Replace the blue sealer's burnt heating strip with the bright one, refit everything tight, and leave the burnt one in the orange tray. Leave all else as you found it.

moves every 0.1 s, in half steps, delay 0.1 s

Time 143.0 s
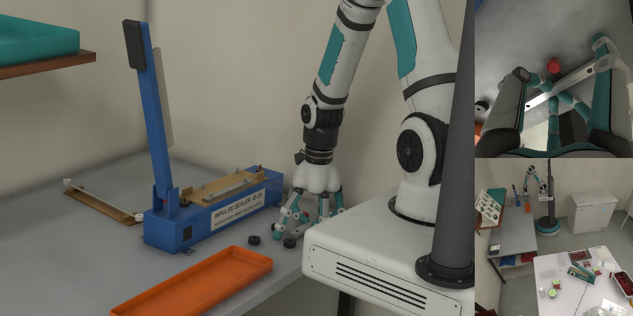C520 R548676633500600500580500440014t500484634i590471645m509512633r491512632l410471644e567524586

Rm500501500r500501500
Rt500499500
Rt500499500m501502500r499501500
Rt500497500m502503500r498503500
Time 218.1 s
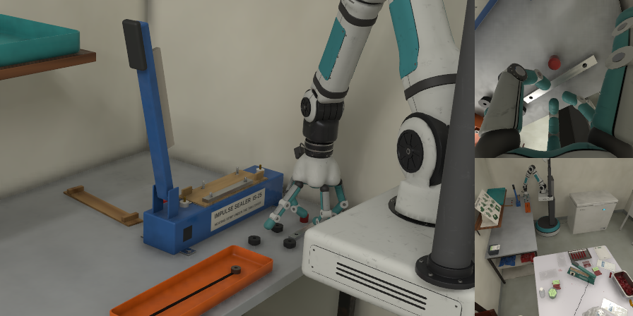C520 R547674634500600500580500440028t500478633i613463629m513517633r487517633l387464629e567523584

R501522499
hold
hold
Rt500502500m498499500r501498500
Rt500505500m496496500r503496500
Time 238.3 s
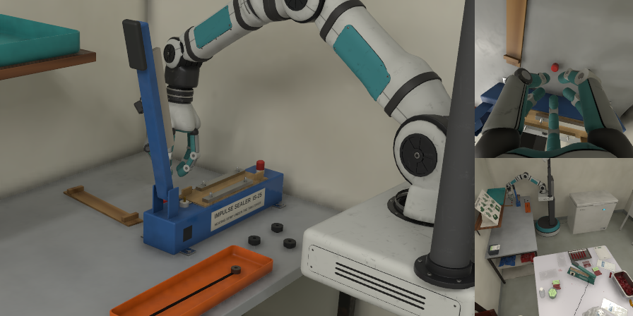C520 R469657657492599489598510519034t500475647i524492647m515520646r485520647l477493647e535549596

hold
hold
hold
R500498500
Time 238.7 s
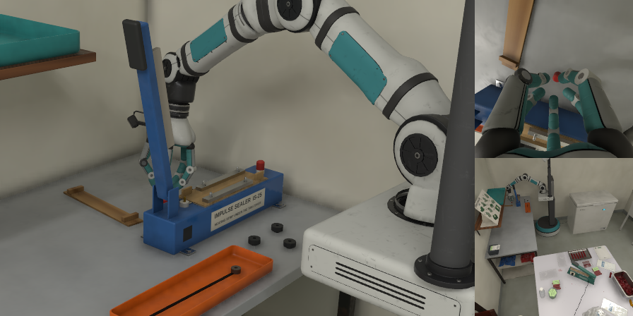C520 R468663657490599488596513527034t500475647i524492647m515520646r485520647l477493647e534552598

hold
R500510500
R501532501
R501546501t500504500i497501500m498497500r503497500l503501500
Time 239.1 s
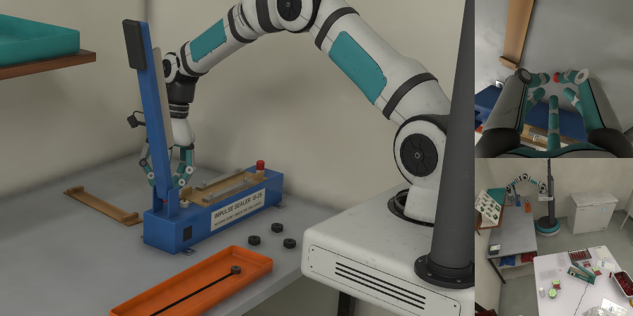C520 R468664657490599488596513527034t500475647i524492647m515520646r485520647l477493647e534553598

R503546500t500507500i493502500m496494500r505494500l507502500
R501532499t500510500i490503500m494492500r506491500l510503500
R501514499t500509500i489504500m494491500r505493500l511503500
Ri494502500m497495500r504495500l506502500
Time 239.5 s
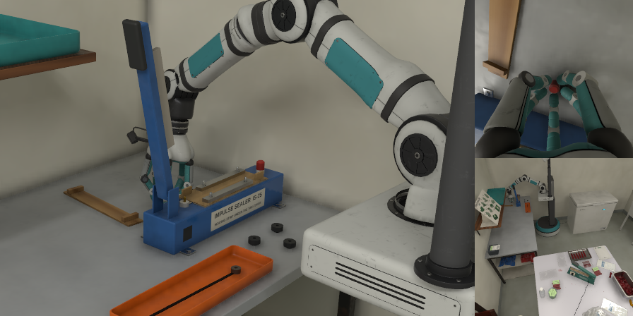C520 R467673657490599488596513527022t500482647i519494647m511516647r489516647l482494647e532558600

R503498500t500502499i498501499m499498499r502498499l502501499
Rt500506496i492502495m495493494r506492494l508503494
Rt500511493i485505490m490487490r510486489l515505490
Rt500514492i481506488m488484488r512483487l519506488
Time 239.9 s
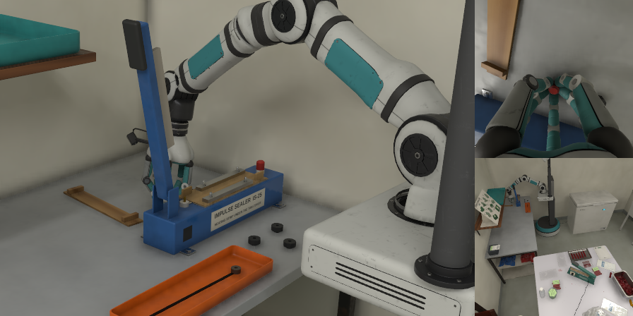C520 R467673657490599488596513527016t500485647i515495647m510513647r491513648l485495647e532558600

Rr512484488l518506489
R503480497
R504448496l517506490
R507418483
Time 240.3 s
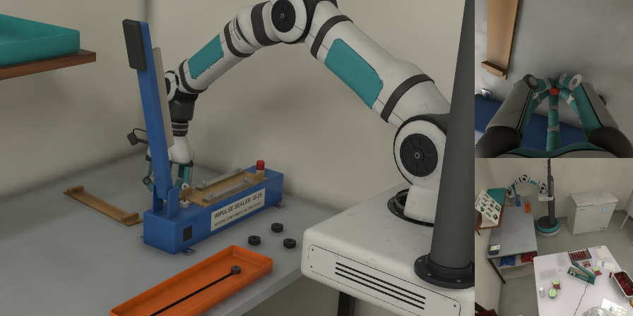C520 R467672657490599488596513526014t500486646i514495647m509513646r491512647l487496646e532557600

R513402461500498500500
R523406435
R530424412
R536448396
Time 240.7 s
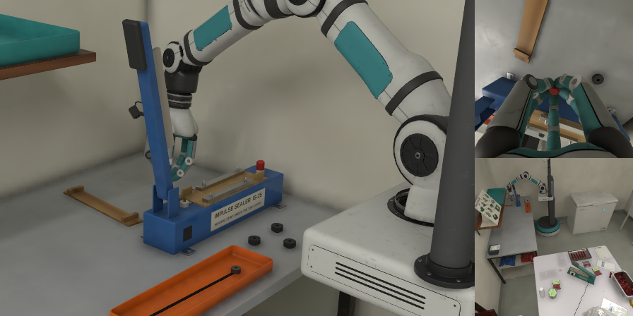C520 R470654649490599488595513527014t500486646i514495647m509513646r491512647l487496646e538543591

R538468387499498499500
R537482391
R534492404
R524496433
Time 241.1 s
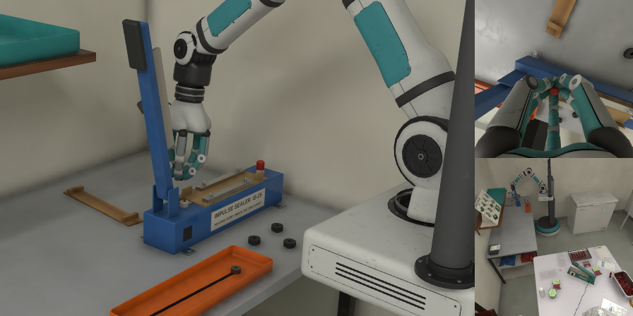C520 R477646626490599488595513528014t500486646i514495647m509513646r491512647l487496646e546527577

R514498469
hold
hold
hold
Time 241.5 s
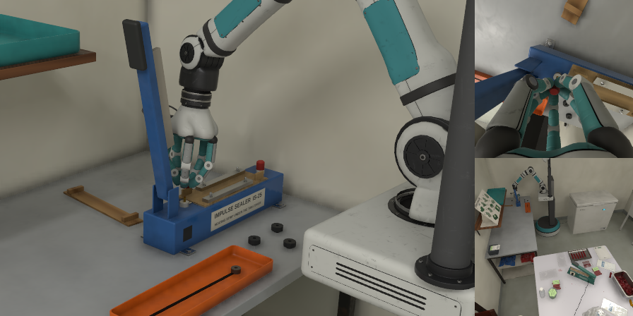C520 R480646617491599488595513528014t500486646i514495647m509513646r491512647l487496646e549523572

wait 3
R501498501
hold
Ri482507489r512485489l516506490
hold
hold
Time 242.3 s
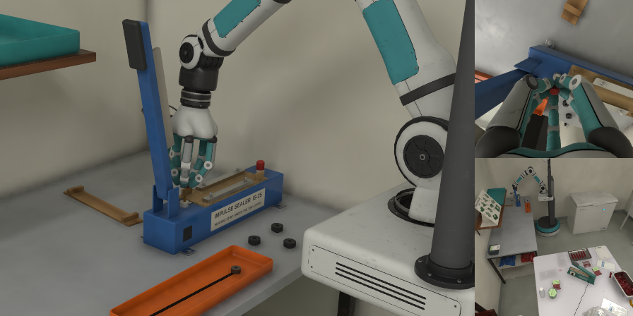C520 R480646618491599487595512528014t500486646i514496647m509513647r491512647l487496646e549524572

R503506500
R503516500
R503522500
R503522500
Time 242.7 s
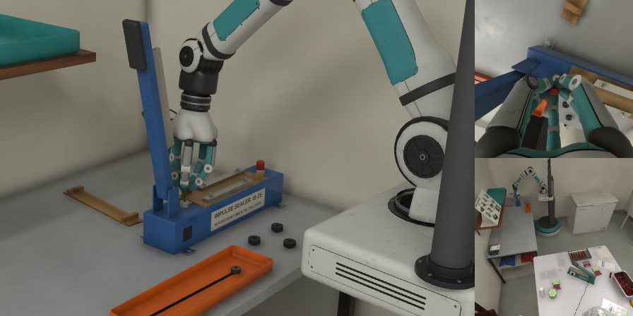C520 R480648618491599487595512528014t500486646i514496647m509513647r491512647l487496646e548524572

R503518500
R503516500
R503514500
R503512500i482506488m488484488r513485488
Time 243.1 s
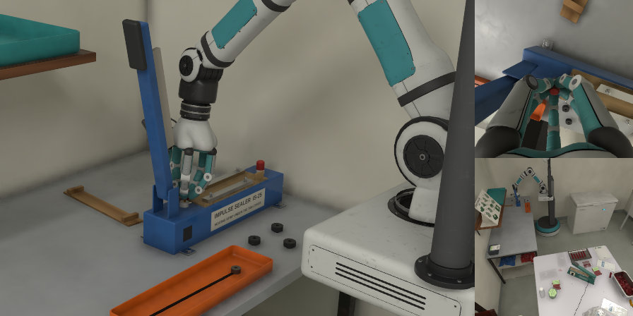C520 R480653618491599487595512528014t500486646i514496647m509513647r491512647l487496646e546526574

R503506500
hold
hold
R503508500t500518489i475509482m484478482r518479482l524509483
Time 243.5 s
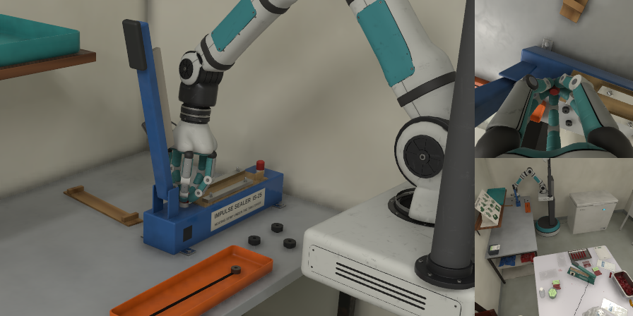C520 R480654618491599488595513528013t500486646i514496646m509513646r491512647l487496646e546526574

R503512500t500520487i473509479m482476479r519477479l526509480
R503516500
R503522500
R504524501m482477480r518476478l527509479
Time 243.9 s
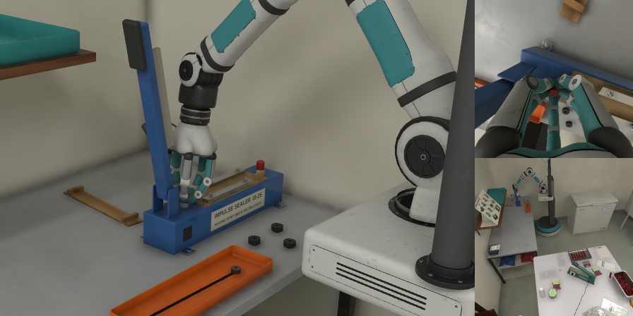C520 R480654617490599488595513528012t500487646i513496645m509512645r491512646l487496646e545527575

R504528501i474508481r518476479
hold
hold
R504516498
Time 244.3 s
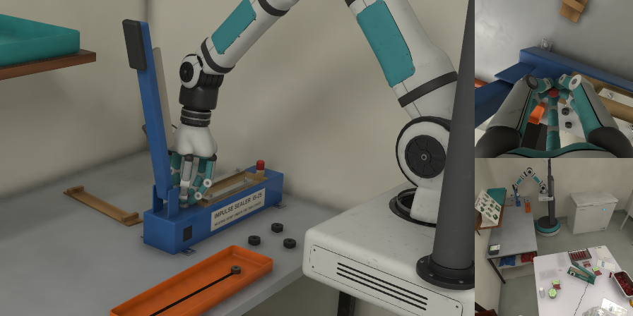C520 R480655618490599488595513528011t500486646i512496645m509510644r490510646l487494646e545527575

R504508498
R504500498
R503494500
R503492500
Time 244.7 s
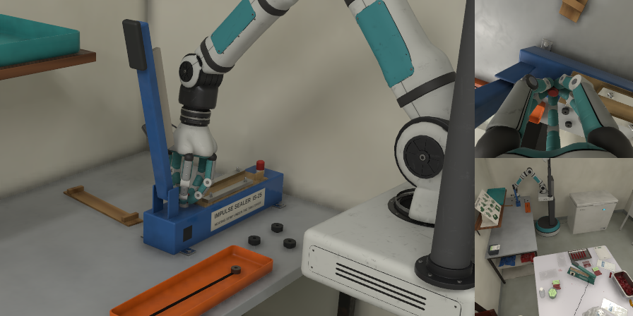C520 R480655618491599488595512528011t500486646i512496645m509510645r490510646l487494646e545527575

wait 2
R503496500
Rt500516490i480507486m487483486r514482485l522507485
Rt500505497i493502496m495494496r505493496l508503496
Rt500499500i500500501m500500501r500501500l499500500
Ri501500500m500501500
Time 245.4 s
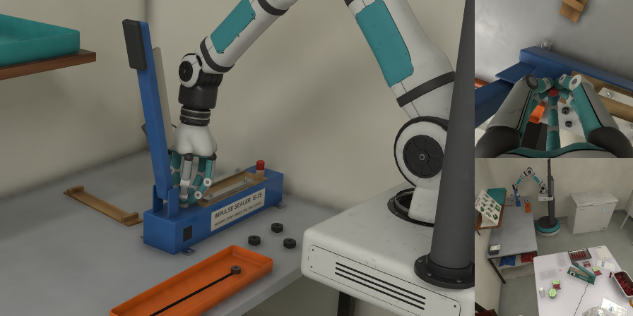C520 R480655618491599488595512528012t500486646i513496645m509510645r490511646l486494646e545527575

Rt500500499m500500499r500500499l500500499
Rt500500499i500500499m500500499r500500499l500500499
R503500500t500498499i502500499m502502499r499502499l498499499
Rt500493500i507498500m504506500r496506500l494498500
Rt500491500i511497500m506510501r496508500l492498500
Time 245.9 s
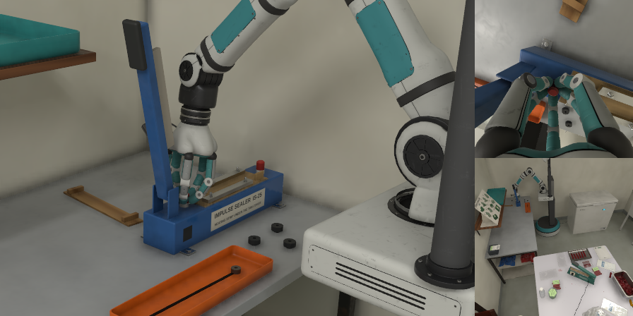C520 R480655618491599488595512528017t500483646i515495646m511512645r489513646l484494646e545527575

Rt500494500i508497501m504507501l494499500
Ri504499501m501503501r499503500l497500500
hold
hold
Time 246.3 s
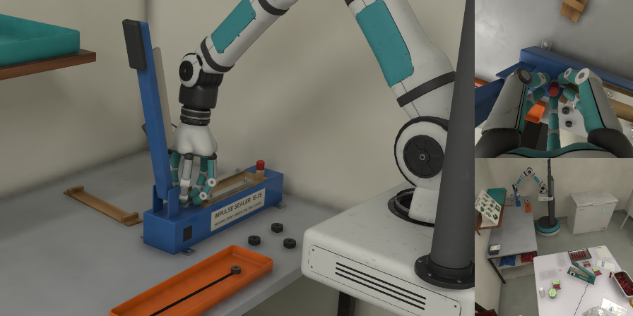C520 R480655618491599487595513528033t500475646i524492646m515520646r485520646l477492646e545527575

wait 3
R503466500t500499500i501500500m501501500r500501500l499500500
R506434500500496500500
R524430503503474503500
R546448506507446504500
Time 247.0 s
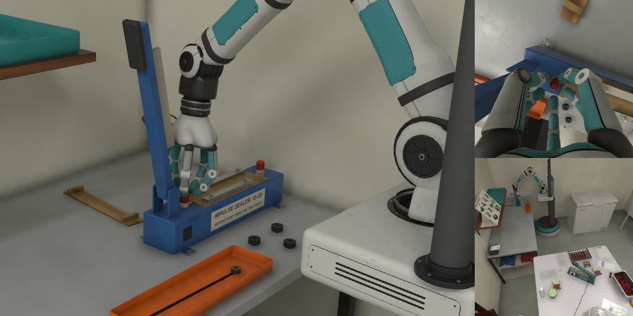C520 R481648618491599487595513529034t500475646i525492646m515520646r485520646l476492646e548524573

R566476507510424506500
R575500505510408506500
R581518499512402505500
R578526494512400505500
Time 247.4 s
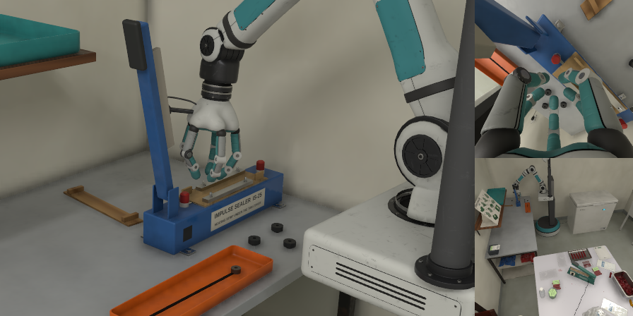C520 R493642619492599490567513573035t500474646i525492646m516521646r485521646l476492646e556519568

R574532488512400505500
R573534487510400504500
R573536484510400501500
R573536484510400501500
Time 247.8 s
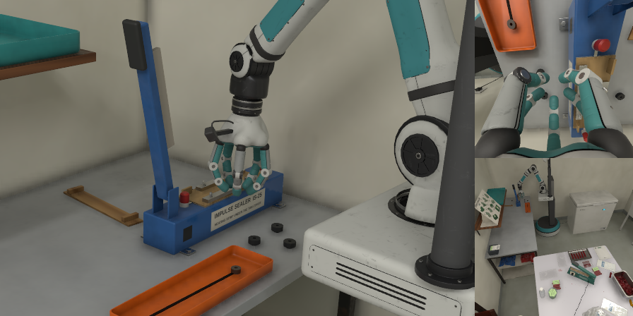C520 R509649617495600493500507600035t500474646i525492646m516521646r485521646l476492646e562517566

R573538481508398499500
R573538481508396499500
R571538483507398498500
R570538482505402497500
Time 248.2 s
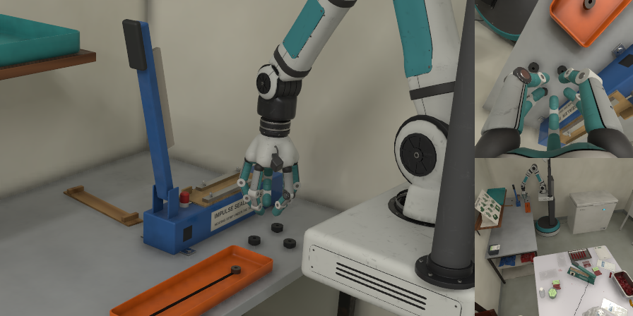C520 R524657613498600498431500573035t500474646i525492646m516521646r485521646l476492646e565515565

R550528486504428498500
R522512493501468499500
R506500500501492499500
hold
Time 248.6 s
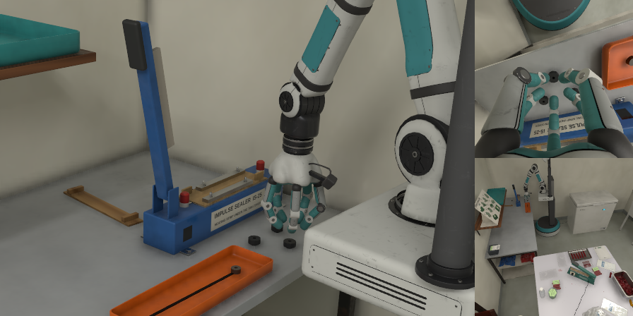C520 R534663611500600500405500530035t500474646i525492646m516521646r485521646l476492646e567515566

hold
R501514499
R500536500
R501548501t500503500i497501500m498498500r502498500l503501500
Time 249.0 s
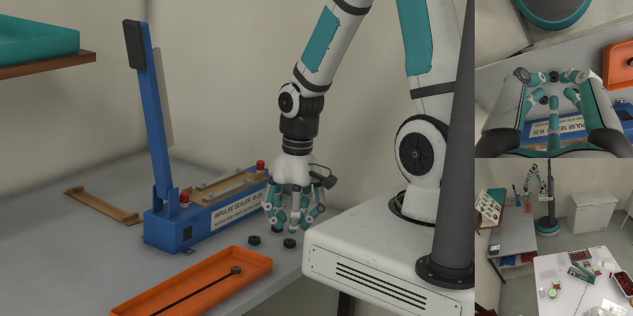C520 R534664611500600500405500530035t500474646i525492646m516521646r485521646l476492646e566516566

R501546501t500506500i493502500m496495500r504495500l506502500
R503532500t500509500i490503500m494492500r505492500l509503500
Rt500501500i497500499m498498499r501498499l503501499
Rt500506497i491503495m494492495r505492495l509503495
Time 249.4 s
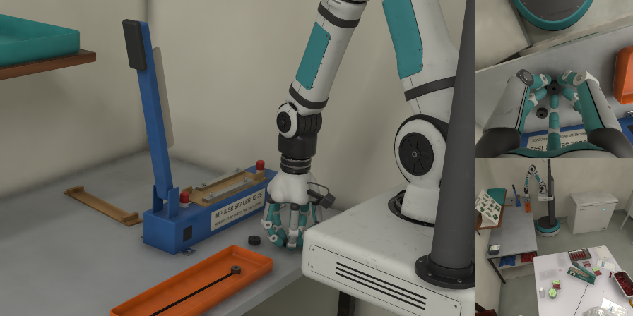C520 R534674611500600500405500530025t500480646i520494647m513517647r488517646l480494647e561520574

Rt500510494i485505491m491487491r509487491l516505491
R500500500t500513493i481506488m488484489r512484489l519506488
Rm489486490r511486490
R500480500500486500500i482505489
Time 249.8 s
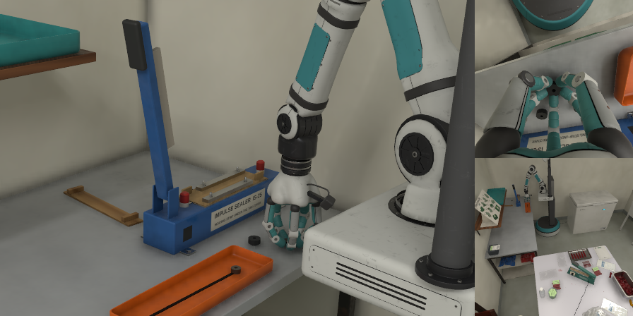C520 R534674611500600500405500530019t500482645i518495645m511514645r490513644l483495645e561520574

R500450500500464500500
R493430502500436500500
R482424505500412500500
R469428510500400500500
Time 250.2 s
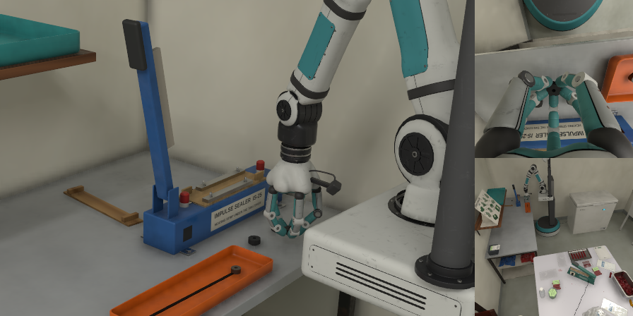C520 R533665611500600500400500504018t500482645i517495645m511513645r490513644l483495645e565516567

R456434514500398500500
R444446518500396500500
R436458521500396500500
R432470523500396500500i482504490l518504490
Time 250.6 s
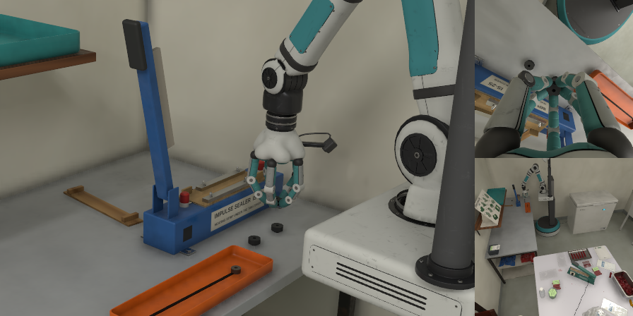C520 R524651614500600500424500435018t500482645i517495645m511513645r490513644l483495645e568514561

R428476524500396500500
R426484523500396500500
R423490523500398500500
R426494523500400500500
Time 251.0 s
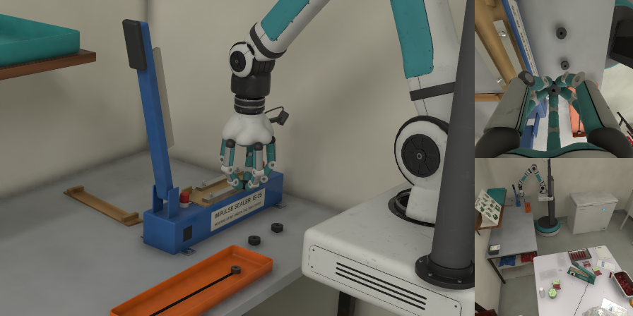C520 R508646619500600500491500400018t500482645i517495645m511513645r490513644l483495645e562516564

R429496523500402500500
R450498517500428503500i482504489m488488490r511488491l519504489
R479498506500466503500
hold
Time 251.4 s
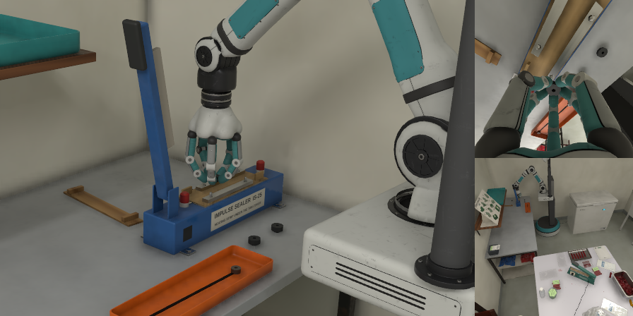C520 R494646623501600500554500416018t500482645i517495645m511513645r490513644l483494645e553521569

hold
R503500503
R503510503
R504518501
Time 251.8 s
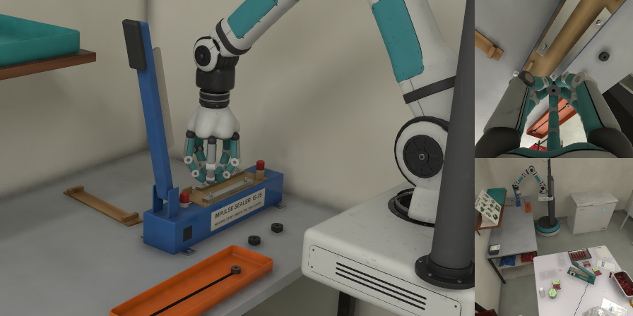C520 R493646624500600500558500418018t500482645i517495645m510514645r490513644l483494645e553521569

R506524500
R504524501
R503518500
R503514500
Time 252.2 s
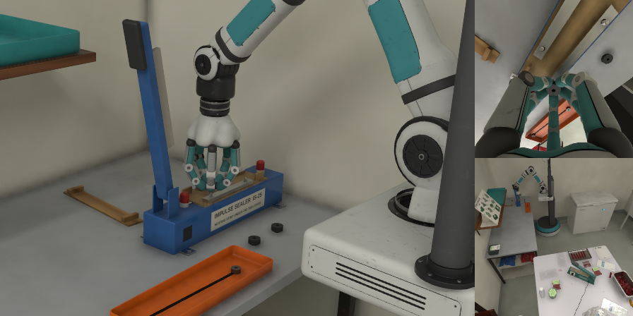C520 R494651624500600500557500418018t500482645i517495645m510514645r490513644l483494645e551522571

R503512500
R503510500
hold
R503502500
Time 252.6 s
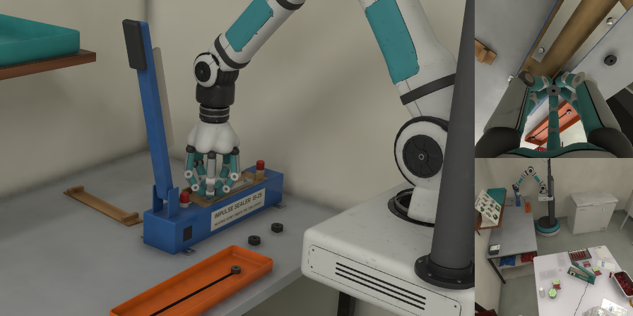C520 R493653624500600500557500418018t500482645i517495645m510514645r490513645l483494645e550523572

Ri482503490m489488491r512488491
hold
R503502500500506500500
R503502500500542500500t500510494i484502491m490489492r511490492l517504490
R504502501500582500500t500509495i485501492m491490493r510491493l515503491
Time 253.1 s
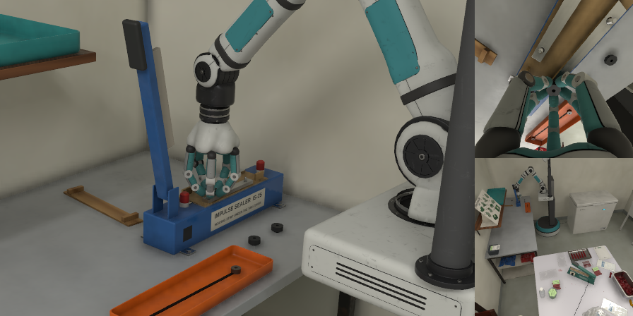C520 R493653624500600500556501417018t500482645i517495645m510514645r490514645l483494645e550523572

R504502501500602500500i486501493m491491494l515503492
R504500501500608500500t500508496r508491493l515502492
R503500500500608500500i487502494m490492494r508491494l514502493
R503500500500608500500i487502493
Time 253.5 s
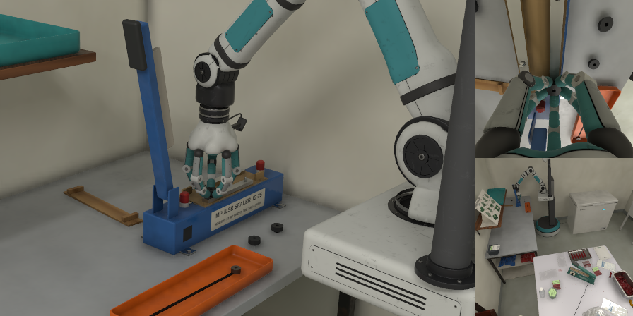C520 R493653624500600501492501400019t500482645i517494645m511514645r490514645l483495645e550523572

R504500501499606501500
R504500501499606501500
R503500500500608500500
R503500500500608500500
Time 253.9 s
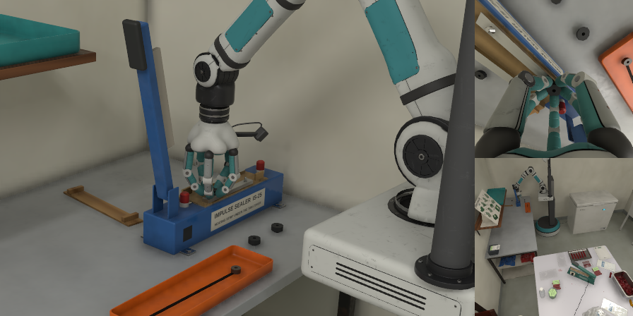C520 R493653624500600500424500435019t500482645i517494645m511514645r490515645l483495645e550523572

R503498500500606500500
R503498500499606501500
R503498500499608501500
R503498500500606500500t500507496i487503493r507491494l514501493
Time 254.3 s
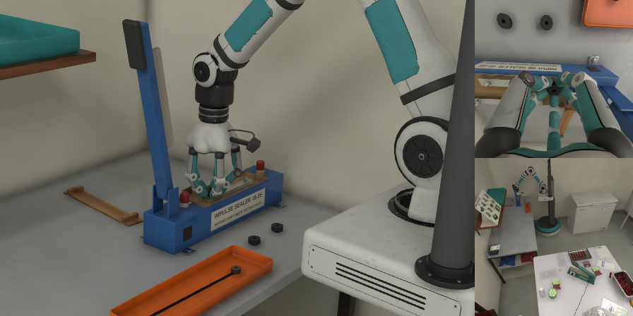C520 R493653624500600500400500507019t500482645i517494645m511514645r490514645l483495645e550523572

R503498500500606500500t500504498i492502496m494495496r504494496l509501496
R503496500500606500500t500501499i499500499m499499499r501499499l502500499
R503496500500606500500t500499500i500499500m501500500r500501500l499500500
R503498500500606500500i500499500m500501500
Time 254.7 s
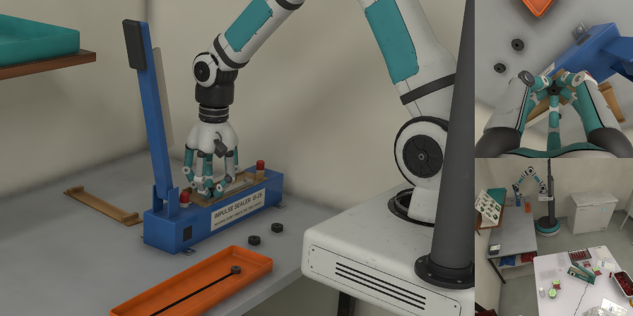C520 R493653624501600500435500576020t500482645i518494645m511514646r490515645l482494646e550523572

R503496500499586501500t500499500i501500500m500501500l499500500
R503496500499510501500i501500500r499501500l499499500
R503498500500434500500t500496500i503499500m501503500r498502500l497499500
R503498500501400501500t500497500m501503499r498503500
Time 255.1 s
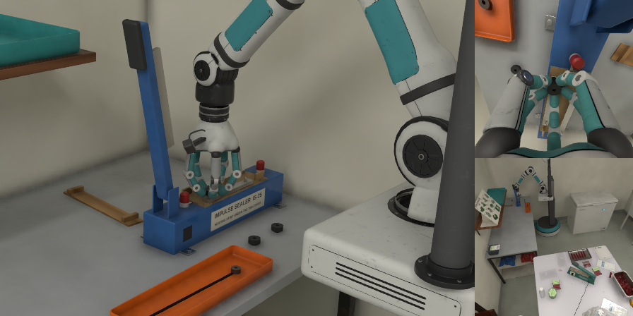C520 R493653624500600499478501598024t500480645i519493646m513516646r489516645l480494646e550523572

R501498501501394501500t500498500r498502500
R501498501500394500500t500498500i502500500m501502500r498502500l498499500
R503500500500394500500t500498501i503500501m501502501r498502501l498499501
R503500500500396500500t500498501m501502501r498502501l498499501
